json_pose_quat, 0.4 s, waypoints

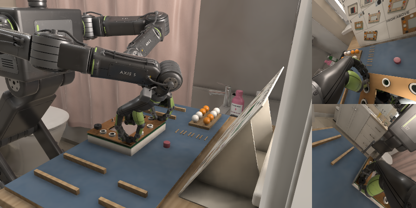R 494 -97 66, -1 -1 -100, -99 -12 1, 18, tips 14 30 124, 23 63 125, 6 63 125, -10 41 64, -21 39 58. L 491 92 67, 0 0 -100, -80 -60 0, 17, tips 16 -32 124, 24 -64 125, 6 -64 124, -10 -40 64, -21 -39 58. Base. Camera 894 -661 423, -46 82 -34, 87 50 3
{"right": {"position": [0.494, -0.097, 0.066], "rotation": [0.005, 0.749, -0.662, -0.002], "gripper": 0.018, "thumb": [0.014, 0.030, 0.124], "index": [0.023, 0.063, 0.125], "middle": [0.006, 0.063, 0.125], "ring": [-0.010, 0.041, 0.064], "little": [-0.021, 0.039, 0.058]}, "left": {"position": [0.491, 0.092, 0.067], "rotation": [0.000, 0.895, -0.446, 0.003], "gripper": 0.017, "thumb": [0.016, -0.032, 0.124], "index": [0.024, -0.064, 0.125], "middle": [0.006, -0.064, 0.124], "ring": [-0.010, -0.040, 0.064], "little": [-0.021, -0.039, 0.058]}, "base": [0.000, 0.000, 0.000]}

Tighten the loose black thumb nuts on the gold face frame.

{"right": {"position": [0.494, -0.098, 0.067], "rotation": [0.006, 0.458, -0.889, -0.002], "gripper": 0.002, "thumb": [0.017, 0.045, 0.119], "index": [0.023, 0.055, 0.123], "middle": [0.006, 0.056, 0.122], "ring": [-0.010, 0.041, 0.061], "little": [-0.020, 0.041, 0.055]}, "left": {"position": [0.491, 0.093, 0.067], "rotation": [0.002, 0.670, -0.742, 0.000], "gripper": 0.002, "thumb": [0.016, -0.043, 0.121], "index": [0.023, -0.057, 0.123], "middle": [0.006, -0.059, 0.123], "ring": [-0.010, -0.040, 0.059], "little": [-0.021, -0.039, 0.054]}}
